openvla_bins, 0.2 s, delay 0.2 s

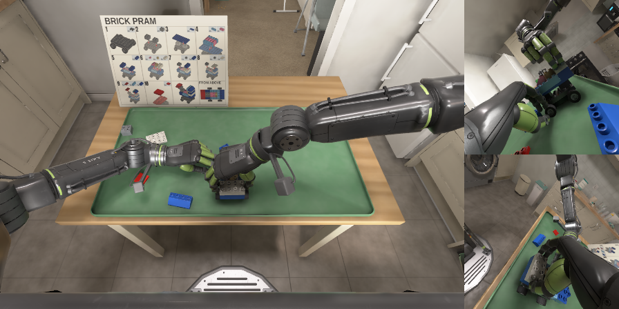R -2 78 541, 0 56 83, -100 2 -1, 57, tips 16 9 124, 24 81 125, 6 82 125, -10 43 56, -22 42 51. L -59 44 651, 71 39 59, -71 41 57, 12, tips 15 -33 125, 25 -61 125, 6 -60 125, -10 -40 66, -21 -39 59. Base. Head 0 55. Camera 593, 0 -57 -82

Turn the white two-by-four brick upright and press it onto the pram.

128 128 128 128 128 128 113 128 128 128 128 128 128 128 128 128 128 128 128 128 128 128 128 128 128 128 128 128 23 128 128 128 128 128 128 128 128 128 128 128 128 128 128 128 128 128 128 128 128
